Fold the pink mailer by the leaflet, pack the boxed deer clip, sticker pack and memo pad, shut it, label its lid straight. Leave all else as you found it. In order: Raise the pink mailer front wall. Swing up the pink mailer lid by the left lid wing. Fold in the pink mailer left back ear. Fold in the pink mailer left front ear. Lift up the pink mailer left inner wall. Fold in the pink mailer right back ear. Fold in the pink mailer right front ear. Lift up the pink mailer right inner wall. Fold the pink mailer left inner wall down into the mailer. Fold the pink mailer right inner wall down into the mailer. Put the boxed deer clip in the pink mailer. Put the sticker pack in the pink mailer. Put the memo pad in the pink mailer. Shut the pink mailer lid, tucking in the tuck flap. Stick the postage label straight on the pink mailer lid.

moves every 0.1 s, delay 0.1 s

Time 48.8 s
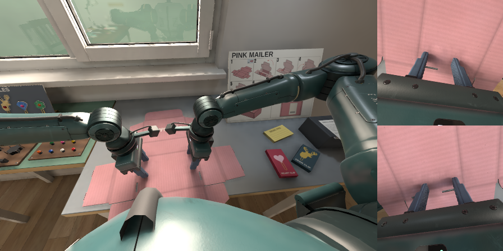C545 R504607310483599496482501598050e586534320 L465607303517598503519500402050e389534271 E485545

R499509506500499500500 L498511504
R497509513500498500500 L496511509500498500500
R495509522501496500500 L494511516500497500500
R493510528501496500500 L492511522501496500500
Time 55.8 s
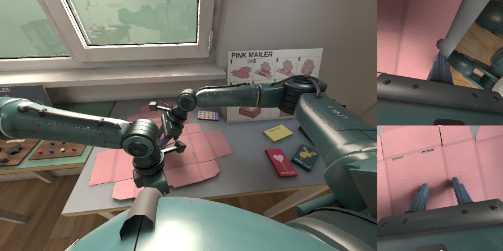C545 R470606330445582485474500597050e573547324 L481605281505598483540482410000e406530285 E485545

L497485512507499502500
L496484514508499502500
L496485517509499502500
L495485521509499501500
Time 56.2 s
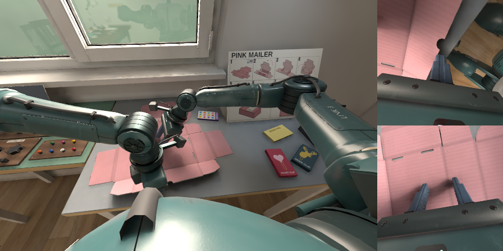C545 R470606330445582485474500597050e573547325 L481600283503599489541489409000e406526285 E485545

L493488528509499495500
L491492533509499489500
L490500537508499487500
L490509537506499487500e473515482
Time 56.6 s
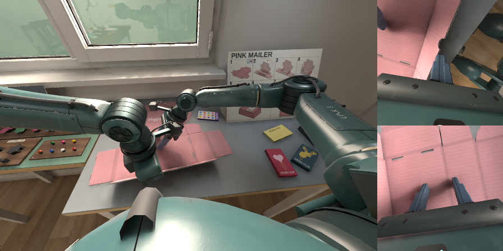C545 R470606330445583486474500597050e573547325 L479593291510599500540496409000e400524281 E485545

L491516533504499488500
L492515527504499489500
L493516522503499491500
L495515516501499494500
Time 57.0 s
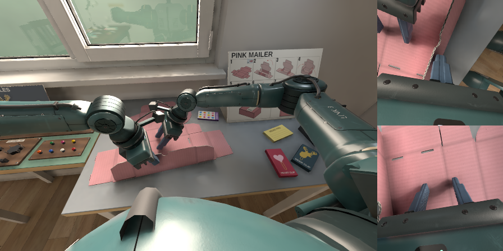C545 R470606330445582485474500597050e573547324 L476597304528596507540495409000e391531274 E485545

L496510510
L498504503500500501500
L501487484499500506500
L501468467498498512500
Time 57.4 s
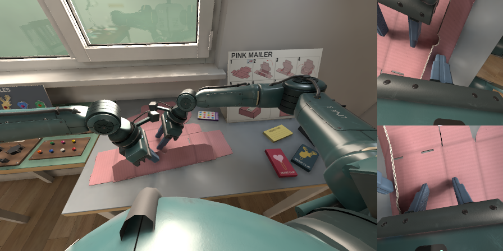C545 R470606330445582485474500597050e573547325 L475600307533594508540493409000e389535272 E485545

L484460474497491514500e503461495
R502518498 L463462493496481513500e492464482
R501508498 L448473513497471510500
R501496501501501497460e499491501 L444485526498465509500
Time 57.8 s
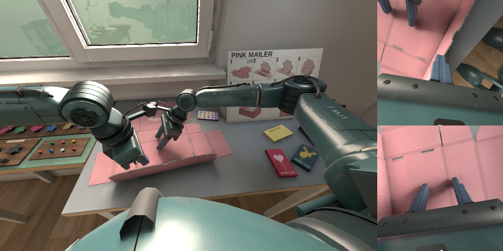C545 R470606330445582485474500597050e573547324 L468585298516599507553498415000e389521269 E485545

R501481511502509496460e498478502 L445495536498465508500
R502469525503518494460 L449501542498471507500
R504479544503527491460 L458511550498482504500
R505494560503533489500 L467520557498492501500
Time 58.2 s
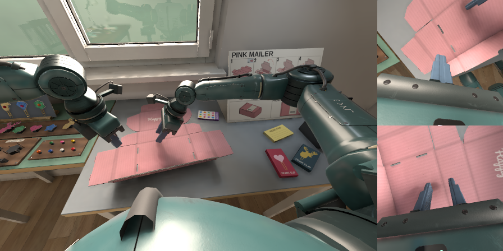C545 R471599334449586494487499599031e572539325 L446582311501600507585503448000e385519263 E485545

R505503567503535488500e470485504 L474524561497499500500e517514525
R506504566503535489500e464487503 L475524561e523515530
R506503555503530491500 L477524559498500500500e527517530
R505503542502523493500 L478524556498500500500
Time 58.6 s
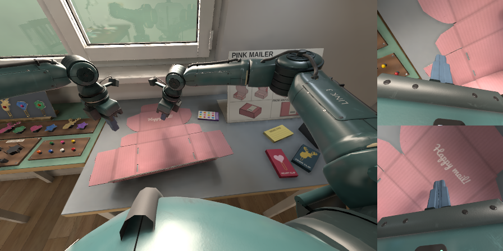C545 R473598360467593518535494594000e561533326 L434591335500600503589502454000e391525272 E485545

R503502525502514495500 L481520550498501500500
L484516541
L491510525500500500500
L497505510
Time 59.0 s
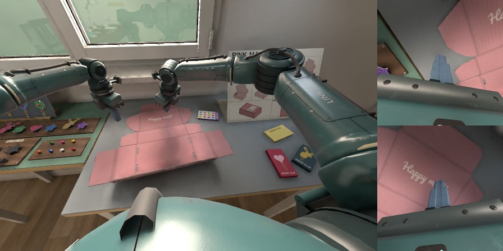C545 R474599372480594527554488583000e553532326 L425599356500600499589499454000e405534284 E485545

L501501503
hold
hold
hold
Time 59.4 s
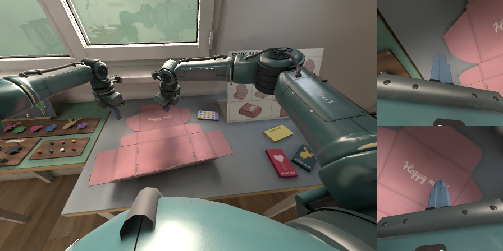C545 R474599372479594527554488583000e553532326 L424600359500600499589500454000e408535286 E485545

hold
R500510500499500500500 L500510500498500508500
R500518501 L500519500497501516500
R500520501 L501522501497501513500
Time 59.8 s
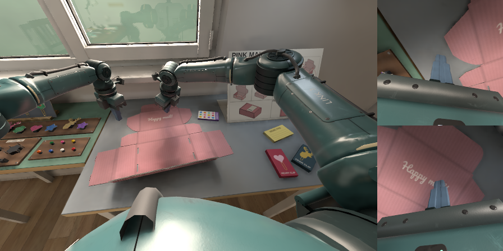C545 R474601372479594526554488583000e553533326 L424603359493600498589505454000e409536287 E485545

R500517500 L500516501499500506500
R501519499 L502509500
R502521499 L505504501
R502521499 L508503502
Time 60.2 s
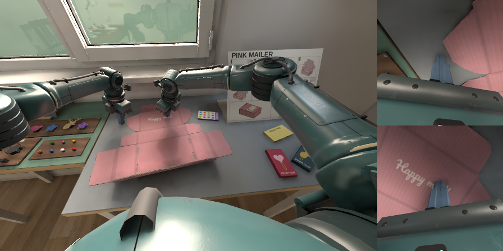C545 R474607373479594527554488583000e552537327 L425608359484599497588513453000e415539290 E485545

L509503504
R501521498 L510503504
R500521498 L510503504
Le507499502
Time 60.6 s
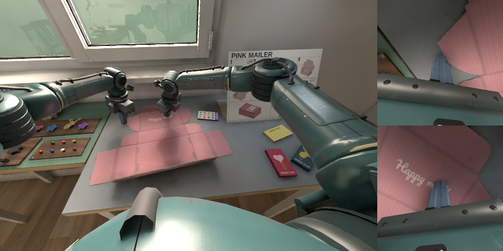C545 R474607373478594528554488583000e552538327 L427608360483598496588514454000e417539291 E485545

hold
hold
L508500504
L509497504
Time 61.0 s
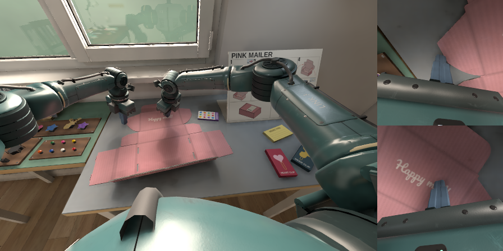C545 R474607373479594528554487583000e552538327 L427608360482598496588514454000e418539292 E485545

L509494504
L509492504500501497500
L510491504501501495500
L512491505502501493500
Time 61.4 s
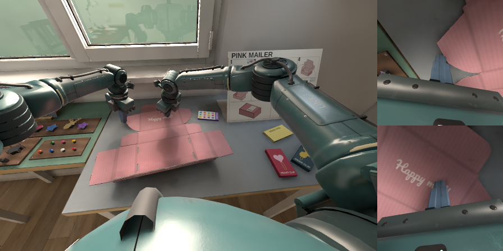C545 R474607373479594528554487583000e552538327 L428605360482598496588514454000e418538292 E485545

L514490505502501491500
L515490505502501491500e496493499
L517491506502501490500e497492498
L519493506502501489500e497497499
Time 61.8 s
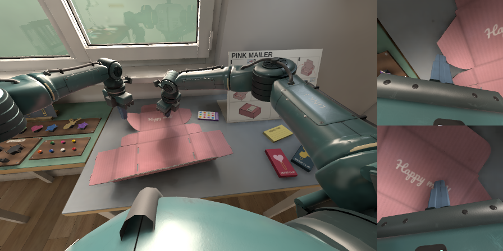C545 R474607373479594528554487583000e552538327 L430600361491600498588507454000e415535291 E485545

L522496507503501489500
L520499507503501488500
L504501502504500486500
R501519498 L483499498506499484500
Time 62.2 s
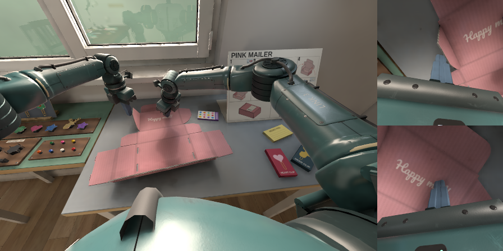C545 R474606373478594528554488583000e552537327 L437596362506600503588495453000e413534290 E485545

R501509499e498499499 L473498495508499484500
R501496497498501499540 L475498495507498484532
R505482483499507501540 L485499497501490482500
R509470466500513503540 L496500499495481479500
